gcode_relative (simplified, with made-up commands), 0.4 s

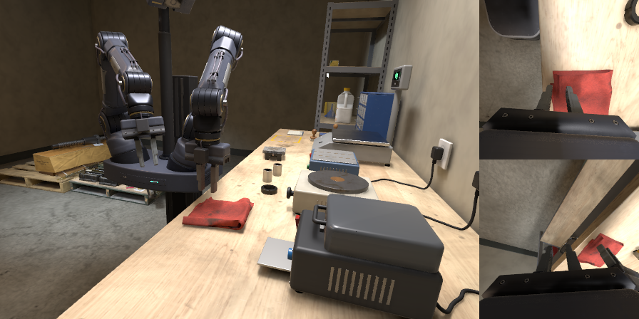R 417 217 103, 24 29 -93, -59 80 10, 25. L 404 390 51, 0 0 -100, 5 100 0, 26. Camera 1036 672 321, -92 -28 -27, -30 95 3

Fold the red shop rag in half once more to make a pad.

T2 G91 G1 X1.0 Y-0.3 Z5.4
